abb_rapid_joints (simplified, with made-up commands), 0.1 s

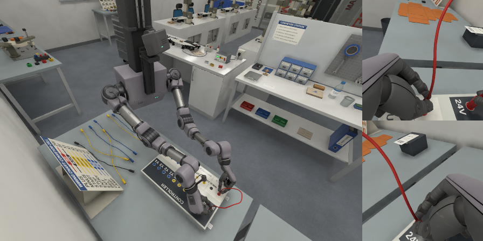R joints 56 -16 45 -15 -55 75, 801 -68 90, 37 59 -71, 72 -67 -18, 0, tips 16 36 124, 21 53 125, 5 44 66, -12 41 59, -27 39 53. L joints 53 -14 54 4 -61 48, 774 47 92, 17 -67 -73, -91 -39 14, 0, tips 16 -37 125, 21 -54 125, 5 -44 67, -11 -40 60, -27 -37 55. Torso joints 339. Base. Camera 913 -390 936, -56 47 -68, 59 80 6
T_ROB_R: MoveAbsJ [55.5,-16.3,45.0,-15.0,-54.6,75.0], v10, fine, tool0;
T_ROB_R: g_MoveTo 0.0;
T_ROB_R: Set_thumb [16.0,36.3,124.3];
T_ROB_R: Set_index [20.9,52.9,125.2];
T_ROB_R: Set_middle [5.0,43.6,65.7];
T_ROB_R: Set_ring [-11.5,41.1,58.7];
T_ROB_R: Set_little [-27.4,38.7,53.1];
T_ROB_L: MoveAbsJ [53.0,-14.4,53.9,3.6,-60.8,48.0], v10, fine, tool0;
T_ROB_L: g_MoveTo 0.0;
T_ROB_L: Set_thumb [16.4,-37.5,124.6];
T_ROB_L: Set_index [21.0,-53.7,125.3];
T_ROB_L: Set_middle [5.0,-43.9,67.4];
T_ROB_L: Set_ring [-11.4,-40.0,59.6];
T_ROB_L: Set_little [-27.1,-37.4,54.6];
Set_torso [338.9];
Set_base [0.0,0.0,0.0];

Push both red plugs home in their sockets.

T_ROB_R: MoveAbsJ [53.9,-16.6,46.2,-15.4,-54.9,74.8], v100, fine, tool0;
T_ROB_R: Set_thumb [16.0,49.4,120.3];
T_ROB_R: Set_index [19.9,41.5,120.2];
T_ROB_R: Set_middle [5.0,44.1,64.1];
T_ROB_R: Set_ring [-11.5,41.7,57.4];
T_ROB_R: Set_little [-27.2,39.0,52.0];
T_ROB_L: MoveAbsJ [51.5,-14.6,54.9,3.2,-60.9,47.8], v100, fine, tool0;
T_ROB_L: Set_thumb [16.3,-52.0,119.6];
T_ROB_L: Set_index [20.0,-40.2,119.8];
T_ROB_L: Set_middle [5.0,-43.9,64.4];
T_ROB_L: Set_ring [-11.4,-40.5,58.2];
T_ROB_L: Set_little [-27.1,-38.4,52.5];
Set_torso [337.8];
Set_base [-0.3,0.2,0.0];
